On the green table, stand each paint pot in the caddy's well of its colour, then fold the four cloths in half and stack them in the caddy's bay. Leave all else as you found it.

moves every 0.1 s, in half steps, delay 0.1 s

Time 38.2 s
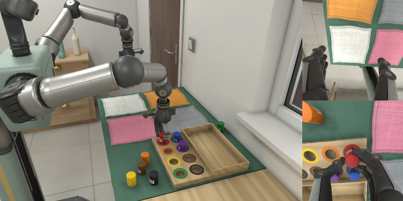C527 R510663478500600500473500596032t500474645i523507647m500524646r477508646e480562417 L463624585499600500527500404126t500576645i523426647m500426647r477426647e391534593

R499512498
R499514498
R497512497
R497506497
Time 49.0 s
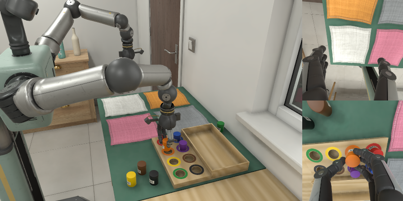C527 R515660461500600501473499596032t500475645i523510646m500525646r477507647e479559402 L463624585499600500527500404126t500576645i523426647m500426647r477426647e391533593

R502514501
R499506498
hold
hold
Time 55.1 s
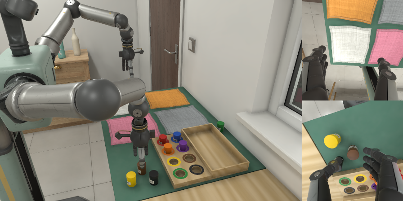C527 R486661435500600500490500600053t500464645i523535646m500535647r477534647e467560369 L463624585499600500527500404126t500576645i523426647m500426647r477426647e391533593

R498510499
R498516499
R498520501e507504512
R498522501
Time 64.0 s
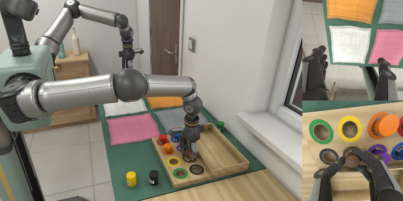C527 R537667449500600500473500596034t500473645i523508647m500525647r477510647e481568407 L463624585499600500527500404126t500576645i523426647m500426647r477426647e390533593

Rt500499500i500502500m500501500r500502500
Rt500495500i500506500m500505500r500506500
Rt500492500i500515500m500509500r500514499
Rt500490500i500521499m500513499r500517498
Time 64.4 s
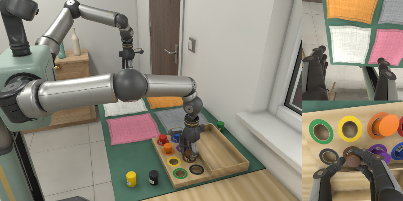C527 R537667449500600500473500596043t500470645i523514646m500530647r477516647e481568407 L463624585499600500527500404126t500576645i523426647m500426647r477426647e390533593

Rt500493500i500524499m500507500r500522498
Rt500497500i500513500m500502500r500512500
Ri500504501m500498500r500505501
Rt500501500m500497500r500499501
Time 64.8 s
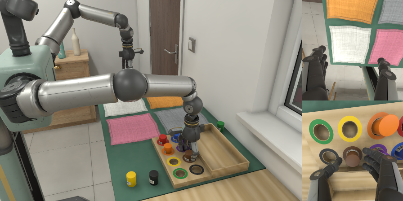C527 R537667449500600500473500596054t500464645i523533647m500536647r477533646e481568407 L463624585499600500527500404126t500576645i523426647m500426647r477426647e390533593

Rt500502500m500496500
Rt500503500i500499500
Rm500497500r500499500
hold
R497494497
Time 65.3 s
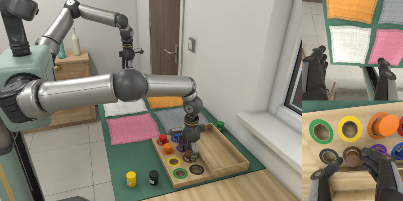C527 R537667449500600500473500596049t500466645i523532647m500533647r477532646e481568407 L463624585499600500527500404126t500576645i523426647m500426647r477426647e391533593

R497484497
R497472497
R495462497
R483460487t500497500i500503500m500503500r500503500
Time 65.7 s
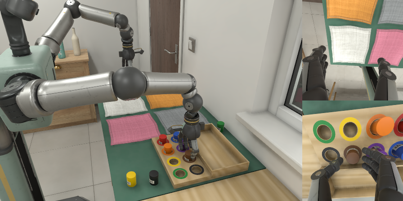C527 R537663449500600500473500596048t500466645i523532647m500532647r477532646e481566406 L463624585499600500527500404126t500576645i523426647m500426647r477426647e391533593

R466466474
R448478461r500503500
R438488452e482484429
R431496448e477486425
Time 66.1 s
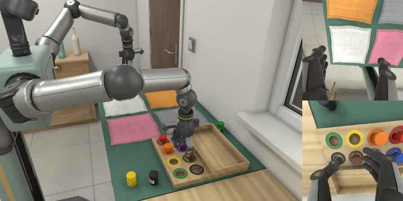C527 R529657443500600500474500596052t500464645i523534647m500534647r477534646e478561396 L463624585499600500527500404126t500576645i523426647m500426647r477426647e390534593

R427498447
R429498448
R431498448
R432500451
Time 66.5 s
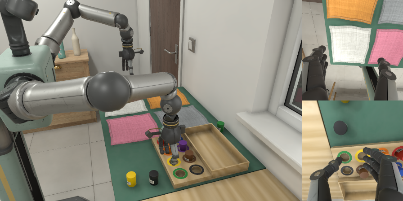C527 R513656432501600500474500596053t500464645i523534647m500535647r477535646e472559378 L463624585499600500527500404126t500576645i523426647m500426647r477426647e391534593

R439504457
R452508464
R464516474e484506473
R474518483
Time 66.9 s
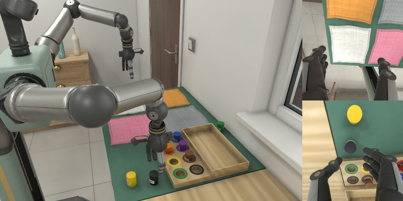C527 R500659422500600500474500596053t500464645i523534647m500535647r477535646e464561364 L463624585499600500527500404126t500576645i523426647m500426647r477426647e391534593

R483512487
R488506493
hold
R498500499
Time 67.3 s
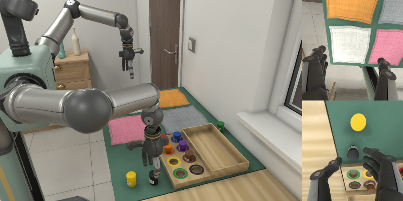C527 R498661421500600500474500596053t500464645i523534647m500535647r477535646e463562362 L463624585499600500527500404126t500576645i523426647m500426647r477426647e391534593

hold
hold
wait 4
R498498501
hold
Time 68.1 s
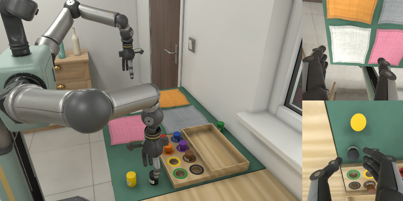C527 R498661421500600500474500596053t500464645i523534647m500535647r477535646e463563362 L463624585499600500527500404126t500576645i523426647m500426647r477426647e391534593

hold
hold
R498504499
R500510500
R499516502
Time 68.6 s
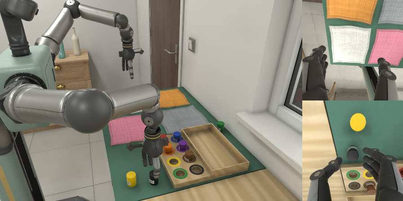C527 R498662421500600500474500596053t500464645i523534647m500535647r477535646e463563362 L463624585499600500527500404126t500576645i523426647m500426647r477426647e391534593

R499520502
R498522501
R498520499
R498516499
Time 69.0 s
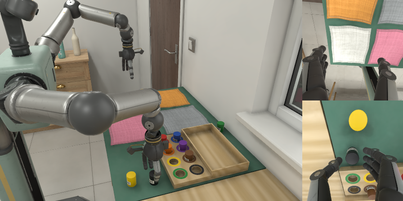C527 R498666421500600500474500596053t500464645i523534647m500535647r477535646e464565363 L463624585499600500527500404126t500576645i523426647m500426647r477426647e391534593

R498512499
R498506499
hold
hold
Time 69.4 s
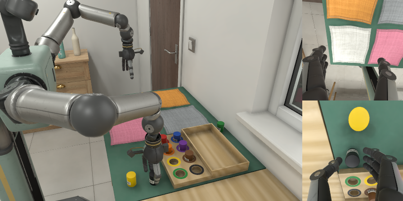C527 R498669421500600500474500596053t500464645i523534647m500535647r477535646e465566363 L463624585499600500527500404126t500576645i523426647m500426647r477426647e391534593

hold
Rt500504500i500496500m500496500r500497500
Rt500505500i500495500m500495500r500495500
Rt500505500i500495500m500495500
Rt500506500i500495500m500495500r500495500
Rt500506500i500495500m500495500r500495500
Rt500506500i500495500m500494500r500495500
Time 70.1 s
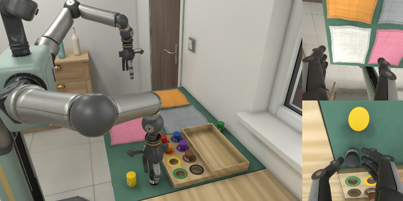C527 R498669421500600500474500596044t500468645i523530647m500530647r477530647e465566363 L463624585499600500527500404126t500576645i523426647m500426647r477426647e391534593

Rt500506500i500495500m500494500r500495500
Rt500506500i500495500m500494500r500495500
Rt500501500i500495500m500499500r500495500
Ri500495500r500495500
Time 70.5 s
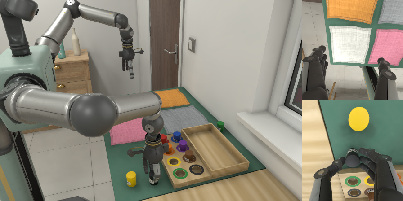C527 R498669421500600500474500596033t500474646i523523647m500525647r477523646e465566363 L463624585499600500527500404126t500576645i523426647m500426647r477426647e391534593

Ri500495500r500495500
Ri500495500r500495500
Ri500495500r500495500
Ri500494500r500495500
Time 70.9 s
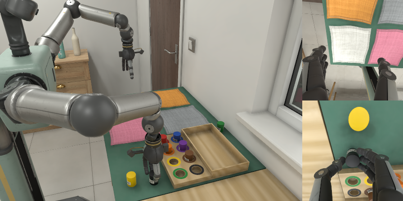C527 R498669421500600500474500596035t500473646i523517647m500526647r477518647e465566363 L463624585499600500527500404126t500576645i523426647m500426647r477426647e391534593

Ri500494500r500495500
Ri500494500r500495500
Ri500494500r500495500
Ri500494500r500495500
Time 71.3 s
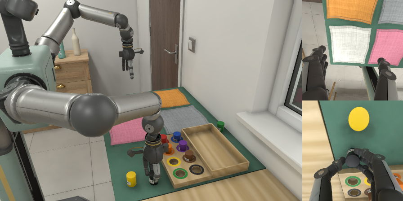C527 R498669421500600500474500596035t500473646i523512647m500526647r477513647e465566363 L463624585499600500527500404126t500576645i523426647m500426647r477426647e391534593

Ri500494499r500495500
Rr500494500
Rt500502499i500498499m500499499r500497499
Rt500506498i500497498m500497499
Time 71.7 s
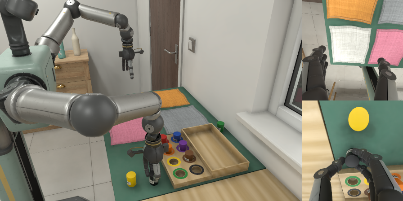C527 R498669421500600500474500596035t500472646i523508647m500525647r477508647e465566363 L463624585499600500527500404126t500576645i523426647m500426647r477426647e391534593

Rt500510497i500495498m500495499r500497498
Rm500496499
hold
hold
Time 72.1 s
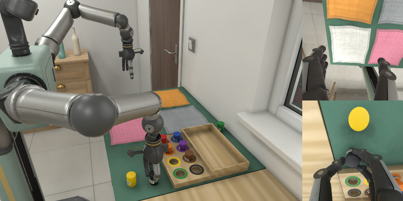C527 R498669421500600500474500596033t500473645i523507647m500524647r477508647e465566363 L463624585499600500527500404126t500576645i523426647m500426647r477426647e391534593

R498484499t500508498
R500470500
R506456502
R515448504e499472510
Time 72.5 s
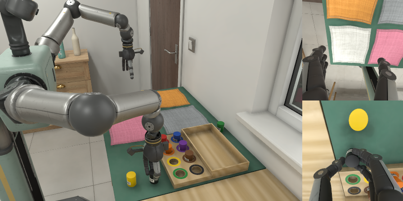C527 R498665421500600500473500596033t500473645i523507647m500524647r477508647e464564363 L463624585499600500527500404126t500576645i523426647m500426647r477426647e391534593

R539456510t500510498i500495498m500495499r500496498e511472528
R564472517i500494498r500495498e524486542
R581486522500498500500t500511497i500494497e532492556
R587496521m500494499e534494565
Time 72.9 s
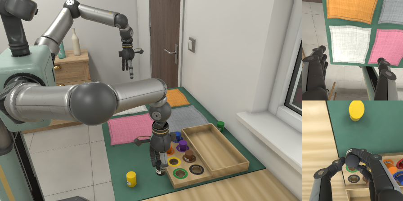C527 R507657423500600500474500596032t500474645i523507647m500524647r477508647e466560368 L463624585499600500527500404126t500576645i523426647m500426647r477426647e391533593

R589498522e536500574
R587498523i500495498m500494498e535506578
R583502522e533514579
R580506519502500499500e530516583
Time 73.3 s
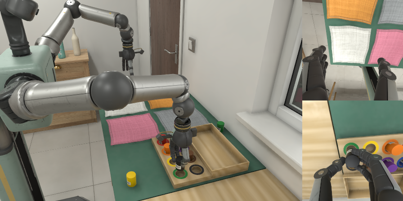C527 R527657428499600500473500596032t500474645i523506646m500524647r477508647e474560383 L463624585499600500527500404126t500576645i523426647m500426647r477426647e391533593

R562514515e524522571
R542520511
R519520505
R506514500
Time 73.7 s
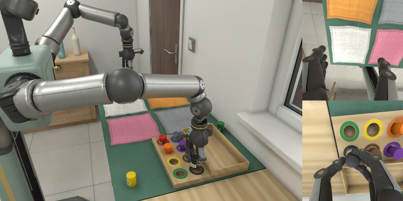C527 R542661432499600501473499596032t500474645i523506646m500524646r477508647e479565398 L463624585499600500527500404126t500576645i523426647m500426647r477426647e391533593

R501508498
hold
hold
hold
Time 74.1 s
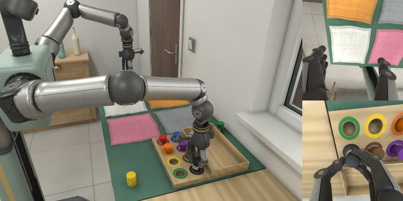C527 R542662432500600501473499596032t500474645i523506646m500524646r477508647e480566398 L463624585499600500527500404126t500576645i523426647m500426647r477426647e390533593

hold
R495498495
R496500493
R498500493
hold
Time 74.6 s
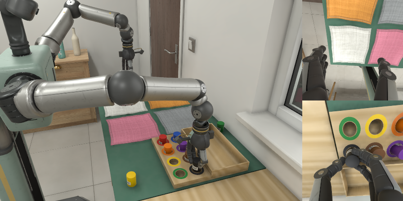C527 R542663432500600501473499596032t500474645i523506646m500524646r477508647e479566397 L463624585499600500527500404126t500576645i523426647m500426647r477426647e391533593

hold
Ri500496499
hold
hold
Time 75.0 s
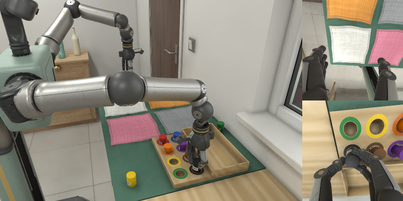C527 R542663431500600501473499596032t500474645i523506647m500524646r477508647e479566397 L463624585499600500527500404126t500576645i523426647m500426647r477426647e391533593

R496500499
hold
R496502499
R496504499
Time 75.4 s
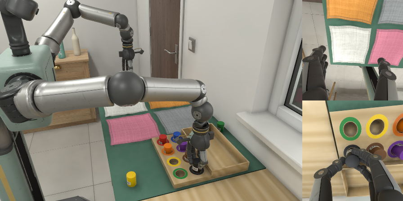C527 R542663431500600501473499596032t500474645i523506647m500524646r477508647e479566397 L463624585499600500527500404126t500576645i523426647m500426647r477426647e391533593

R496508499
R498512499
R498512499
R498510499
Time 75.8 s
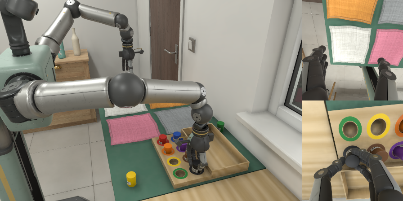C527 R542666431500600501473499596032t500474645i523506647m500524646r477508647e480567397 L463624585499600500527500404126t500576645i523426647m500426647r477426647e391533593

R498506499
R498502499
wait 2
Rt500505499i500498499m500497499r500497499
Rt500501500i500499500m500499500r500499500
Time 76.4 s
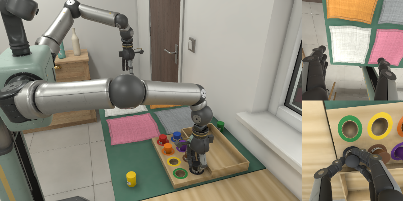C527 R542667431500600501473499596032t500474645i523506647m500524646r477508647e480568397 L463624585499600500527500404126t500576645i523426647m500426647r477426647e391533593

Rt500499500i500501500m500501500r500501500
Ri500501500
R497500497t500499500i500502500m500501500r500501500
Rt500499500i500502500m500501500r500502500
Rt500495500i500506500m500505500r500506500
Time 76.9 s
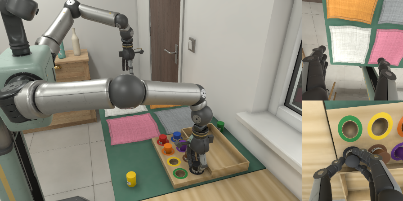C527 R542667431500600501473499596036t500472645i523508647m500526647r477510647e480568397 L463624585499600500527500404126t500576645i523426647m500426647r477426647e391533593

Rt500492500i500514500m500508500r500514500
Rt500490500i500520499m500510500r500517499
Rt500493500i500525499r500521499
Rt500497500i500515500m500504500r500513500
